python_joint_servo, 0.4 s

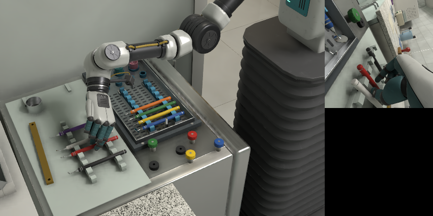R joints 52 -5 52 43 -72 -97, 693 -44 32, 50 15 -85, 1 98 17, 4, tips 15 33 125, 16 61 126, 6 44 74, -10 40 66, -22 39 60. Torso joints 344. Base. Camera 928 778 901, -35 -66 -67, -87 49 -1
arm.servo_j([0.913, -0.090, 0.915, 0.744, -1.260, -1.686])
arm.gripper.move(0.004)
arm.move_thumb(0.015, 0.033, 0.125)
arm.move_index(0.016, 0.061, 0.126)
arm.move_middle(0.006, 0.044, 0.074)
arm.move_ring(-0.010, 0.040, 0.066)
arm.move_little(-0.022, 0.039, 0.060)
torso.move(0.344)
base.move(0.000, 0.000, 0.000)

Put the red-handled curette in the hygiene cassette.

arm.servo_j([0.914, -0.090, 0.904, 0.746, -1.251, -1.694])
arm.gripper.move(0.000)
arm.move_thumb(0.015, 0.039, 0.124)
arm.move_index(0.016, 0.055, 0.126)
arm.move_middle(0.006, 0.044, 0.075)
arm.move_little(-0.021, 0.039, 0.060)
base.move(0.000, 0.000, -0.001)
